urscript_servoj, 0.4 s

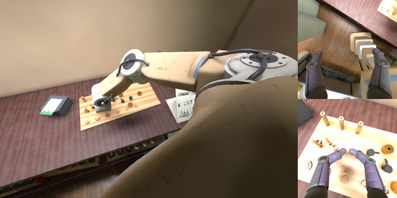R joints 74 1 -125 57 -38 -36 -110, 570 -160 860, 66 -13 -74, -20 -98 0, 6, tips 0 -11 146, 0 12 147. L joints 154 29 -132 97 -83 52 -130, 355 313 1280, 0 0 -100, 0 -100 0, 126, tips 0 75 146, 0 -74 147. Torso joints 609. Base. Head -48 53. Camera 66 -54 1470, 40 -45 -80, -74 -67 0
servoj([1.2949, 0.0201, -2.1884, 1.0011, -0.6671, -0.6367, -1.9156]) # right
rq_move(243) # right
set_thumb([0.000, -0.011, 0.146]) # right
set_index([0.000, 0.012, 0.147]) # right
servoj([2.6949, 0.5087, -2.3118, 1.6973, -1.4547, 0.8989, -2.2706]) # left
rq_move(0) # left
set_thumb([0.000, 0.075, 0.146]) # left
set_index([0.000, -0.074, 0.147]) # left
set_torso([0.609])
set_base([0.000, 0.000, 0.0000])
set_head([-0.8394, 0.9305])

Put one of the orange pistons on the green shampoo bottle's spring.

rq_move(255) # right
set_thumb([0.000, 0.002, 0.140]) # right
set_index([0.000, -0.008, 0.136]) # right
set_base([0.000, 0.000, -0.0001])
